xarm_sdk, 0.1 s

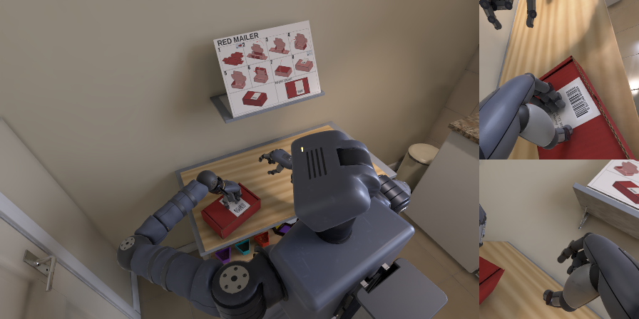R 516 -156 167, 58 34 -74, 72 21 66, 32, tips 15 14 124, 15 79 125, 7 43 74, -10 40 66, -21 39 59. L 475 41 93, -2 10 -100, -26 96 10, 29, tips 15 -22 124, 21 -65 124, 4 -67 124, -13 -72 122, -28 -74 109. Base. Camera -116 289 940, 65 -33 -69, -51 -86 -7
right.set_servo_cartesian([515.7, -156.4, 167.3, 138.4, -6.9, 112.6])
right.set_gripper_position(286)
right.move_thumb(15.2, 13.9, 124.4)
right.move_index(14.9, 79.1, 125.2)
right.move_middle(6.6, 43.2, 73.9)
right.move_ring(-9.5, 40.1, 65.8)
right.move_little(-21.1, 39.1, 59.4)
left.set_servo_cartesian([474.9, 40.8, 93.1, 174.3, 0.2, -164.9])
left.set_gripper_position(254)
left.move_thumb(14.6, -22.4, 124.1)
left.move_index(20.7, -65.4, 124.3)
left.move_middle(4.2, -66.9, 124.1)
left.move_ring(-12.6, -71.9, 121.7)
left.move_little(-27.5, -74.0, 109.1)
base.move(0.0, 0.0, 0.0)

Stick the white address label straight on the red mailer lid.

right.set_servo_cartesian([516.5, -156.8, 166.3, 138.4, -6.9, 112.6])
right.set_gripper_position(284)
right.move_thumb(15.2, 14.0, 124.4)
right.move_index(15.2, 79.0, 125.2)
right.move_middle(6.6, 43.2, 74.0)
right.move_ring(-9.7, 39.5, 65.5)
right.move_little(-21.1, 39.3, 58.6)
left.set_servo_cartesian([468.2, 15.9, 89.5, 173.9, 0.0, -164.9])
left.set_gripper_position(301)
left.move_thumb(14.8, -22.5, 124.5)
left.move_index(21.7, -70.5, 125.3)
left.move_middle(4.1, -73.0, 126.2)
left.move_ring(-12.6, -72.3, 121.7)
left.move_little(-27.5, -73.7, 109.0)
base.move(0.1, 0.0, 0.0)
